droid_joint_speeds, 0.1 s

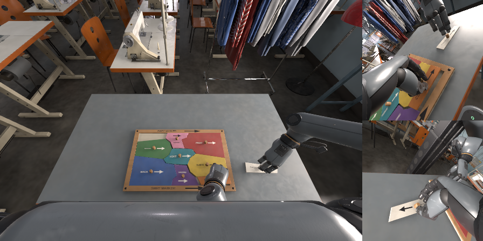R joints 23 95 -59 113 122 -69 -122, 294 -379 49, -3 3 -100, -64 76 4, 19, tips 17 29 123, 25 64 124, 6 64 124, -13 40 67. L joints -19 5 -78 109 -44 -70 45, 236 -150 50, 4 -2 -100, -89 45 -4, 3, tips 17 -37 123, 24 -57 124, 6 -58 124, -14 -43 57. Torso joints 720. Base. Head 0 56. Camera 121 0 663, 56 0 -83, 0 -100 0

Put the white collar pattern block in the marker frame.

[0.00, 0.00, 0.00, 0.00, 0.00, 0.00, 0.00, 0.80, 0.000, 0.000, 0.000, 0.000, 0.000, 0.000, 0.000, 0.000, 0.000, 0.000, 0.000, 0.000, 0.00, 0.00, 0.00, -0.02, 0.00, 0.01, 0.01, 1.00, -0.010, 0.011, 0.000, 0.000, 0.000, 0.000, 0.000, 0.000, 0.000, 0.000, 0.000, 0.000, 0.000, 0.000, 0.000, 0.00, 0.00, 0.00]
